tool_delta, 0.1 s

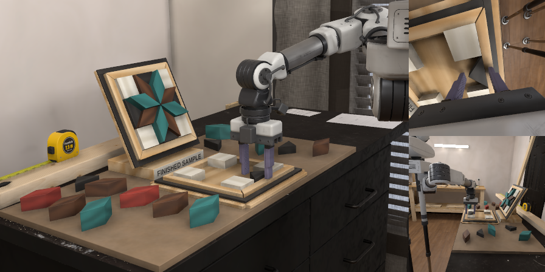R 106 409 1232, 1 100 1, 80 0 -60, 51. Base. Camera 460, -1 25 97, 100 4 0

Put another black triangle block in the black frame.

R502500497500500500500
